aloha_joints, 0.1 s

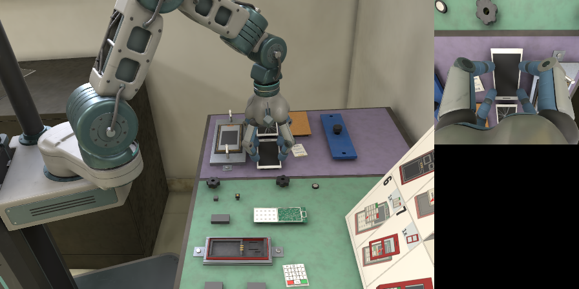R joints 53 -68 27 109 1 44 -102, 524 -34 27, 0 -1 -100, -45 89 -1, 71, tips 0 -45 157, 46 0 157, 0 45 157, -45 0 157. Torso joints 537. Base. Camera 260 -788 579, 14 82 -55, 97 -23 -9
[0.917, -1.187, 0.464, 1.902, 0.012, 0.775, -1.780, 0.44, 0.000, -0.045, 0.157, 0.046, 0.000, 0.157, 0.000, 0.045, 0.157, -0.045, 0.000, 0.157, 0.537, 0.000, 0.000, 0.000]

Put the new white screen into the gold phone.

[0.917, -1.187, 0.465, 1.902, 0.012, 0.775, -1.779, 0.35, 0.000, -0.037, 0.155, 0.033, 0.000, 0.154, 0.000, 0.032, 0.154, -0.032, 0.000, 0.154, 0.537, 0.000, 0.000, 0.000]
